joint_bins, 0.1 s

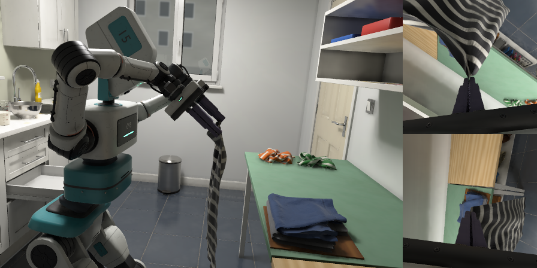R joints 154 37 -115 121 -88 70 -10, 483 -130 1157, 77 2 -64, -64 -2 -77, 2. L joints 119 41 -75 123 77 -101 -55, 475 147 1158, 77 2 -64, -47 70 -54, 3. Torso joints 286. Base. Camera 552 -1119 1353, -12 97 -20, 99 13 7

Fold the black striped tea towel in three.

128 128 128 128 128 128 128 0 128 128 128 128 128 128 128 0 128 128 128 128
